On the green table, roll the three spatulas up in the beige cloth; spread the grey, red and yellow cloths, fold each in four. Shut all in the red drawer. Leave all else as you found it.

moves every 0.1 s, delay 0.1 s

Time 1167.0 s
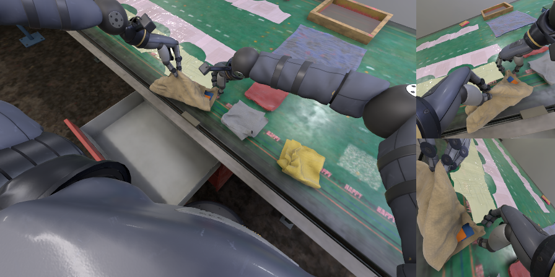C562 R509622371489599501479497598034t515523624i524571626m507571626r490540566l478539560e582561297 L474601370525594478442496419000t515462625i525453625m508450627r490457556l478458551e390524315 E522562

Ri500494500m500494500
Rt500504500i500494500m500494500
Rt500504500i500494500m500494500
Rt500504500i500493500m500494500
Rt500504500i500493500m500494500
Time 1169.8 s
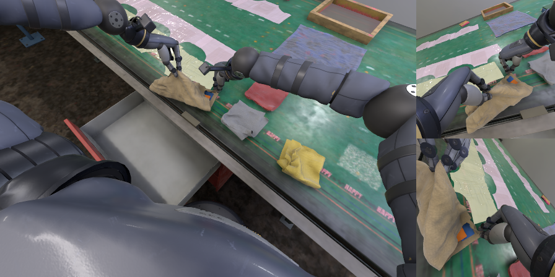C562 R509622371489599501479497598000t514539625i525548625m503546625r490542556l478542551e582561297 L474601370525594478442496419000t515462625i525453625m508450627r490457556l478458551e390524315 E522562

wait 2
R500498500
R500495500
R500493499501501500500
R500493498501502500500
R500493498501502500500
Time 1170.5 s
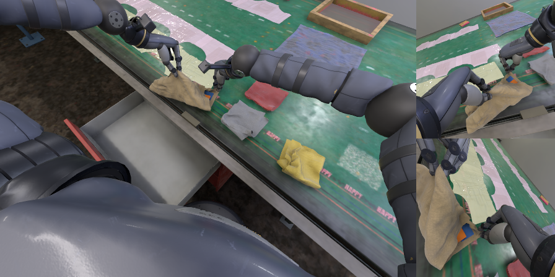C562 R509619371489599502480496598000t514539625i525548625m503546625r490543556l478542551e582560297 L474601370525594478442496419000t515462625i525453625m508450627r490457556l478458551e390524315 E522562

R500493497501502500500
R499494496502502500500
R499494496502502501500
R499494495501503502500
R499494493501504502500
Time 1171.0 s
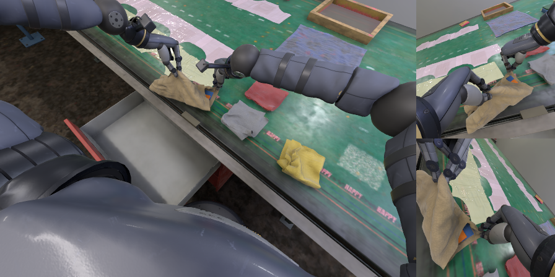C562 R508616369488599505484493598000t514539625i525548625m503546625r490543556l478542551e584559296 L474601370525594478442496419000t515462625i525453625m508450627r490457556l478458551e390524315 E522562

R498495492501504501500
R497496492502504501500
R498498493502503502500
R499499494501503501500e501498500
hold
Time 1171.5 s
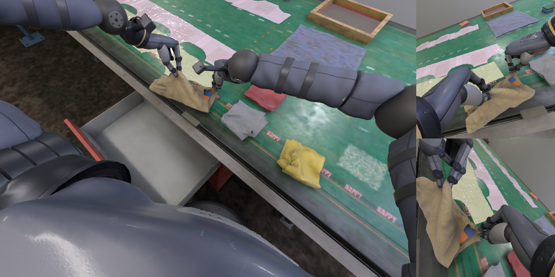C562 R507614366486599509491490599000t514539625i525548625m503546625r490543556l478542551e586560295 L474601370525594478442496419000t515462625i525453625m508450627r490457556l478458551e390524315 E522562

R499499499
hold
hold
hold
hold
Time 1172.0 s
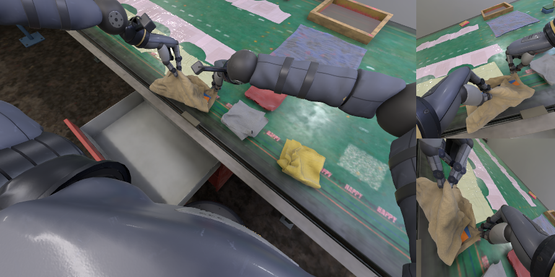C562 R507614365486599509492490599000t514539625i525548625m503546625r490543556l478542551e585559296 L474600370525594478442496419000t515462625i525453625m508450627r490457556l478458551e390524315 E522562

hold
hold
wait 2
R501501501500500501500 L498499497
R502501502499500501500 L496498494501499499500
R502502503 L494498492503498499500
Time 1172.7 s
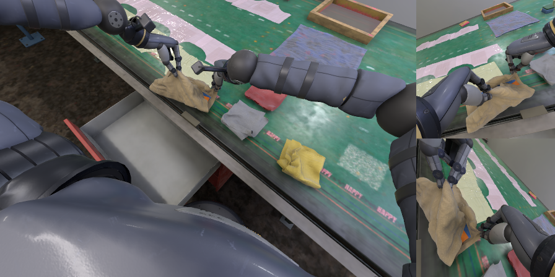C562 R507614365486599509492490599000t514539625i525548625m503546625r490543556l478542551e585559295 L473600369525594478442496419000t515462625i525453625m508450627r490457556l478458551e389524314 E522562

R501502504 L493498490503498499500
R502503504499499500500 L493498489503498499500
R502503505 L493498490503498499500
R502503504 L493499490503498499500
R502504503 L493500489503499499500
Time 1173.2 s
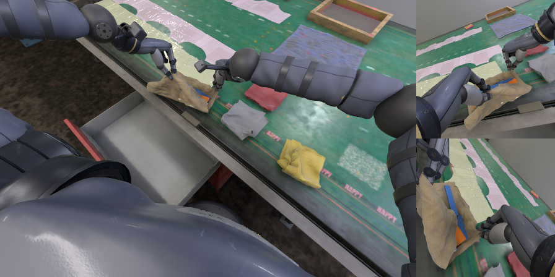C562 R508615368485599507491491599000t514539625i525548625m503546625r490543556l478542551e585560296 L470599364529595484445502416000t515462625i525453625m508450627r490457556l478458551e383525307 E522562

R502504502499500500500 L493501489503498499500
R502503502 L493502490503498499500
R502503503 L493502490503498499500
R501504503 L493503490503498499500
R501504502 L493504490504498500500
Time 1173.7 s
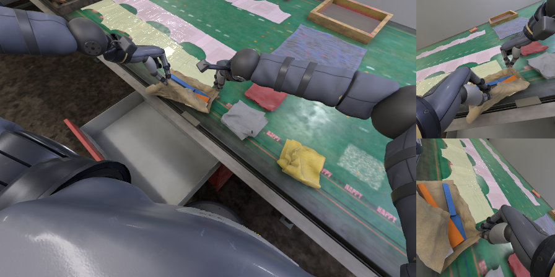C562 R509617369485599506491492599000t514539625i525548625m503546625r490543556l478542551e585561296 L466600359531595491449509415000t515462626i525453625m508450627r490457556l478458551e379525299 E522562

R501503501499500500500 L493504489504498500500
R501502501 L495503491503498499500
R501502501 L497502494
L498502497
hold
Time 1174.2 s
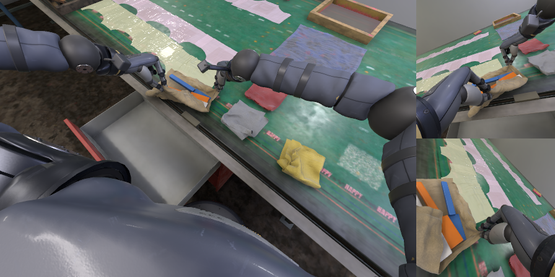C562 R509619370485599505491493599000t514539625i525548625m503546625r490543556l478542551e584562296 L463602355533594498452515414000t515463626i525453625m508450627r490457556l478458551e376525294 E522562

L500500499
hold
L499500499501500500500
L498502497502499500500
L497503494503498499500
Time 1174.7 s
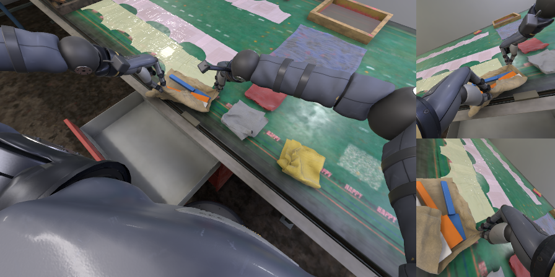C562 R509619370485599505491493599000t514539625i525548625m503546625r490543556l478542551e584562296 L462602354533594498452515414000t515463626i525453625m508450627r490457556l478458551e376525293 E522562

L495505490504497499500
L494507487505496499500
L494508487505496499500
L494509487505497500500
L494510488505497500500
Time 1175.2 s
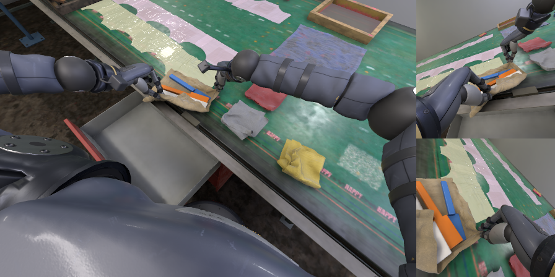C562 R509619370485599505491493599000t514539625i525548625m503546625r490543556l478542551e584562296 L460605349535594507457523412000t515463626i524453625m508450627r490457556l478458551e371532285 E522562

R500500500 L494510488506497500500
L494511488505498500500
L495511488505498500500
L495512490505498500500
L495512492505498500500
